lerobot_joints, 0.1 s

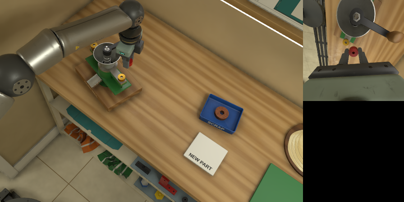R joints 4 55 -10 44 9 81 -117, 726 -98 212, 0 0 -100, 96 27 0, 29. Torso joints 578. Base. Camera 225 -476 1052, 44 23 -87, 60 -79 10
{"j1.pos": 4.2, "j2.pos": 55.2, "j3.pos": -10.4, "j4.pos": 44.4, "j5.pos": 8.6, "j6.pos": 81.1, "j7.pos": -117.0, "grip.pos": 26, "t1.pos": 578.4, "forward.pos": 0.0, "left.pos": 0.0, "turn_left.pos": 0.0}

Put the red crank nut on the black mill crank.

{"j1.pos": 1.6, "j2.pos": 51.8, "j3.pos": -7.6, "j4.pos": 46.0, "j5.pos": 6.0, "j6.pos": 82.6, "j7.pos": -132.4, "grip.pos": 17, "t1.pos": 577.3, "forward.pos": 0.0, "left.pos": 0.0, "turn_left.pos": 0.0}
